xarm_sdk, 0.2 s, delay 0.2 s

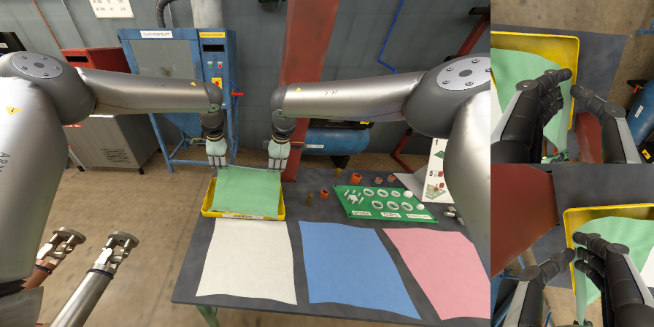R 680 -60 143, 21 1 -98, -98 -3 -21, 0, tips 0 -5 142, 23 10 147, 0 12 147, -23 9 146. L 676 165 143, 22 0 -98, 98 3 22, 0, tips 0 6 143, 23 -10 147, 0 -10 144, -23 -10 147. Base. Head 6 37. Camera 143 9 561, 79 8 -61, 10 -100 0
right.set_servo_cartesian([680.0, -60.3, 142.8, -168.0, 0.5, -88.4])
right.set_gripper_position(0)
right.move_thumb(0.0, -5.1, 142.2)
right.move_index(23.0, 10.1, 146.7)
right.move_middle(0.0, 11.6, 146.5)
right.move_ring(-23.0, 9.2, 146.5)
left.set_servo_cartesian([675.9, 165.3, 142.9, 167.5, 0.2, 91.5])
left.set_gripper_position(0)
left.move_thumb(0.0, 5.6, 142.8)
left.move_index(23.0, -9.8, 147.0)
left.move_middle(0.0, -9.9, 144.3)
left.move_ring(-23.0, -9.8, 146.5)
base.move(0.0, 0.0, 0.0)
head.move(5.6, 37.3)

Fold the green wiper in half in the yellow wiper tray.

right.set_servo_cartesian([693.5, -60.3, 142.2, -166.3, 0.6, -88.4])
right.move_thumb(0.0, -0.8, 140.2)
right.move_index(23.0, 9.9, 146.7)
right.move_middle(0.0, 2.9, 142.9)
right.move_ring(-23.0, 9.7, 146.7)
left.set_servo_cartesian([688.7, 165.8, 142.8, 165.8, -0.1, 91.9])
left.move_thumb(0.0, 1.9, 141.0)
left.move_index(23.0, -10.5, 146.9)
left.move_middle(0.0, -2.9, 141.4)
left.move_ring(-23.0, -9.5, 146.4)
base.move(0.0, 0.1, 0.0)
